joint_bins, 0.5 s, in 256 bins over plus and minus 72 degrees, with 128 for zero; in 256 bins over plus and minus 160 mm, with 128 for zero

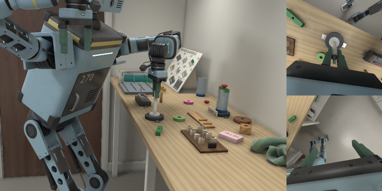R joints 31 114 31 115 -51 109 -142, 308 -396 360, 0 0 -100, 0 -100 0, 110. L joints 127 35 -98 123 -82 83 -46, 389 113 117, 0 0 -100, -73 68 0, 17. Torso joints 424. Base. Camera 906 -1196 461, -39 89 -24, 91 42 5

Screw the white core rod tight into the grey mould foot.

128 128 128 128 128 128 128 255 125 129 131 128 127 130 28 28 129 128 128 128
